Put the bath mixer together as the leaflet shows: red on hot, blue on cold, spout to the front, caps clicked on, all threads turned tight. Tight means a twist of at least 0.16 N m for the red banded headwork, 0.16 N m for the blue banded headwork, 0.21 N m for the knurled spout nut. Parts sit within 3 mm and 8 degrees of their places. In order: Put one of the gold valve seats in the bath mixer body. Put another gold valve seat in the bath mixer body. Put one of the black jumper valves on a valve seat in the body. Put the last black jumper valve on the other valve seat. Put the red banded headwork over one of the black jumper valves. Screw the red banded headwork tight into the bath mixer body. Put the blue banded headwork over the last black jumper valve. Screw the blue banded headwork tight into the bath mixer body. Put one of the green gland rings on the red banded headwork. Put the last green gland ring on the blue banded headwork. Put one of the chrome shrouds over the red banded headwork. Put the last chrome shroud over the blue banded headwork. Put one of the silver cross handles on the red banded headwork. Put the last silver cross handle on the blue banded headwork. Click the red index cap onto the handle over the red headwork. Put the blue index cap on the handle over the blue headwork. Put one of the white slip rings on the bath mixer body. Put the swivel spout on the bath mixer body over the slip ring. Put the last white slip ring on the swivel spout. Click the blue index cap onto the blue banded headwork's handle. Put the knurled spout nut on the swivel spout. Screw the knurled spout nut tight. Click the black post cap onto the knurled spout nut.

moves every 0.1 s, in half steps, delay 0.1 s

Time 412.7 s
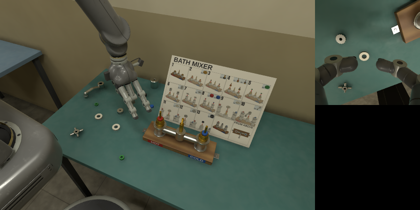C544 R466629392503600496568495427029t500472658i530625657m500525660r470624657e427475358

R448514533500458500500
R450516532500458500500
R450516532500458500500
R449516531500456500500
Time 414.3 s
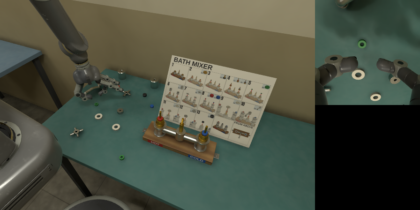C544 R425651416507600503588492547030t500472658i530625657m500525660r470624657e413492373

R490530504502490501500
R496522500
R500512500
hold
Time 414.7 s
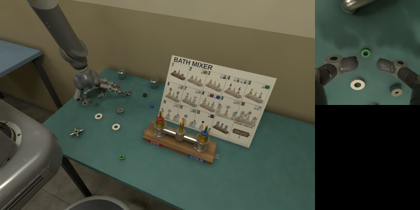C544 R423656417507600504585492551030t500472658i530625657m500525660r470624657e412496376

hold
hold
R500508500
R500516500
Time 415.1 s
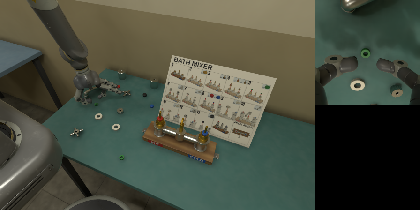C544 R423657417507600504586492551030t500472658i530625657m500525660r470624657e413497376

R500524500
R502528501
R503524499
R500516500
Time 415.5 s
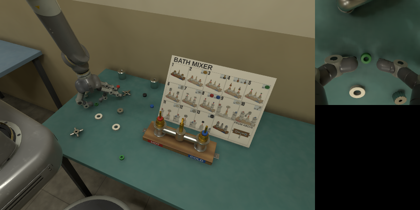C544 R423662417507600504586492551030t500472658i530625657m500525660r470624657e413501378

R498508499
hold
hold
Rt500504500m500496500
Rm500495500
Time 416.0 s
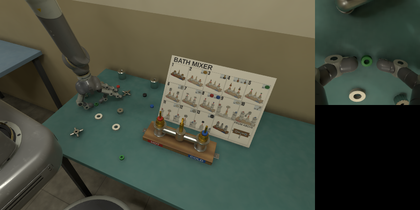C544 R423663417507600504586492551029t500472658i530625657m500525660r470624657e413502379

Rt500504500m500495500
Rt500504500m500495500
Rm500495500
Rt500503500m500495500
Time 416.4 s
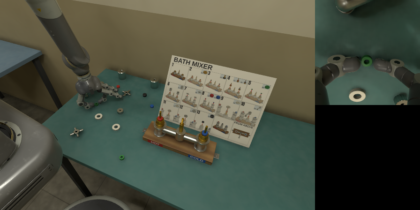C544 R423663417507600504586492551018t500477658i530625657m500519660r470624657e413502379

Rt500504499m500495500
Rt500504499m500495500
Rt500500499m500499499
Rt500501498i500497502m500496497r500498502
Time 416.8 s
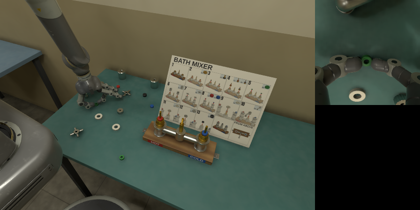C544 R423663417507600504586492551013t500479658i530625657m500516661r470624657e413502379

Rt500502498i500494505m500495497r500494505
Rt500503499i500493506m500495498r500493506
Ri500492506m500495498r500492506
Rt500504499i500492506m500494498r500492506
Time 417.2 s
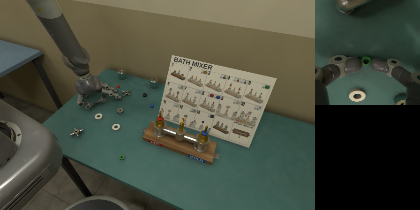C544 R423663417507600504586492551012t500479658i530618663m500515660r470618662e413502379

Ri500492506m500493497r500492506
Rt500505498i500492505m500492497r500492505
R502496501i500492505r500492505
R502490501i500492505r500492505
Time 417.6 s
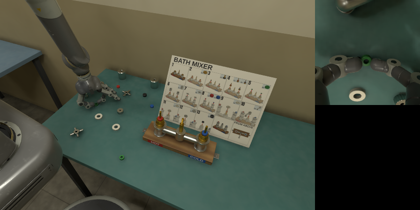C544 R423663417507600504586492551012t500479658i530608669m500515660r470608669e413502379

R501482498i500492505m500492496r500492505
R504478495i500492505r500492505
R515472489i500494503r500492504
R532466479
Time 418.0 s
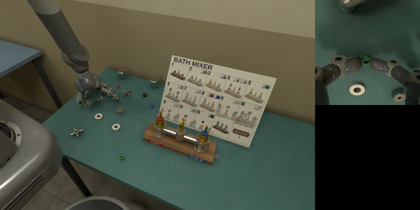C544 R424659416507600504586492551012t500479658i530600674m500515660r470600674e413499377

R551460465500502500500
R564456453500504500500i500498501r500498501
R569454448
R572454445497502501500
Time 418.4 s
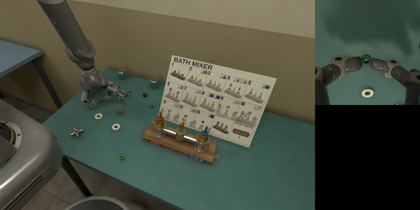C544 R436650408507600504586492550012t500479658i530597676m500514660r470596676e420490372

R574452446498504499500e562452454
R574452446e558454448
R574452446500502500500e550456445
R573452448
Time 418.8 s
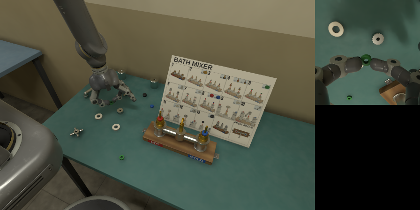C544 R454638394507600505587492548012t500479658i530596676m500514660r470595676e436476358

R575450448497502501500
R577452449497504501500
R578454452
R580454452498502499500
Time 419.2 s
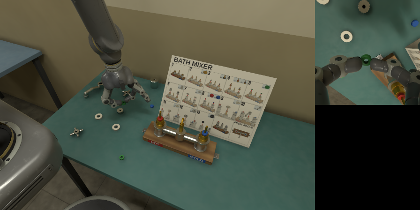C544 R471627382507600504588492547012t500479658i530596676m500515660r470595676e446468343

R581456455
R584458458
R587464462500502500500
R587470466
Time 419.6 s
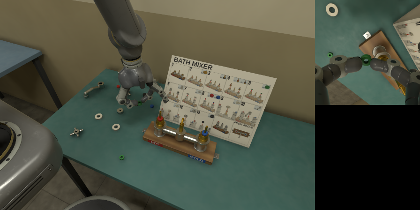C544 R490617373507600504589492546012t500479658i530596676m500515660r470595676e453464331

R580482474498502499500
R565494483
R544504492
R524510495
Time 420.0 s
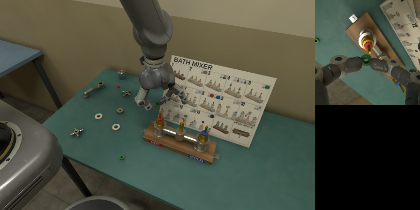C544 R504615368507600503589492545012t500479658i530596676m500515660r470595676e458464327

R510508497
hold
hold
hold
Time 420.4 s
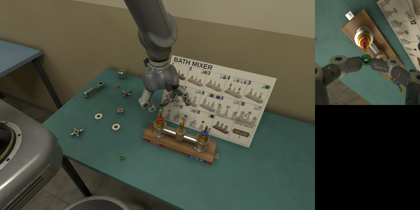C544 R506616368507600503589492545012t500479658i530596676m500515660r470595676e460466328

R500508500
R499516502
R499524504
R498526506
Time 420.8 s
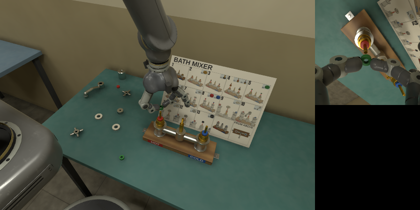C544 R506620368507600503589492545012t500479658i530596676m500515660r470595676e462467330

R499524504
R500520500
R499520497
R498524499
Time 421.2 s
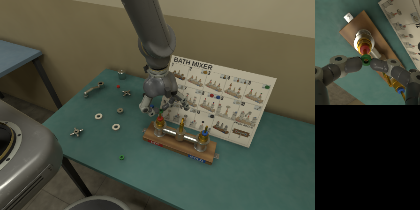C544 R505625369507600503589492545012t500479658i530596676m500514660r470595676e464470333

R499530502
R500534500
R500528500
R500518500
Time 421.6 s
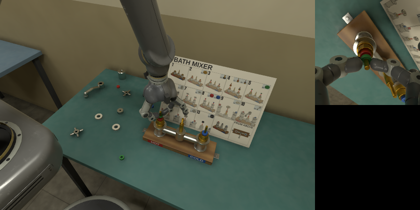C544 R506631369507600503589493545012t500479658i530596676m500514660r470595676e467474335

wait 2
Rt500503498i500499500m500493496
Rt500501500i500499500m500498499
Rt500499500i500501500m500501500
Rt500498500i500501500m500502500
R500502500t500496500m500504500
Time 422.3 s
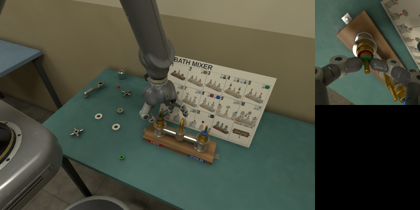C544 R506632369507600503589492545012t500479658i530596676m500515660r470595676e468475337

Rt500495500m500505500
R500500500t500495500i500514492m500508500r500514492
Rt500497500i500521487r500517491
Ri500520487r500517490
